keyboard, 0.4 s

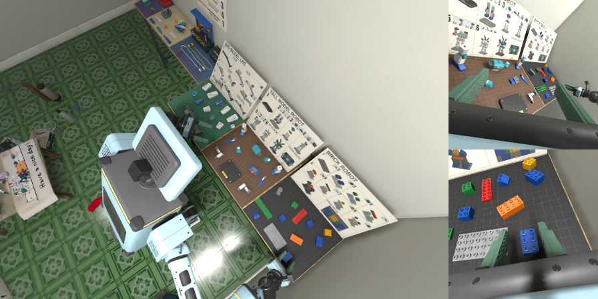R 281 1158 -159, 64 60 48, 60 0 -80, 49. L -122 971 455, 94 25 -23, -10 -43 -90, 110. Base. Camera 1223, -3 94 35, 100 4 0

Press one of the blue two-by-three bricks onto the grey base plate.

R> d3 f13 s2
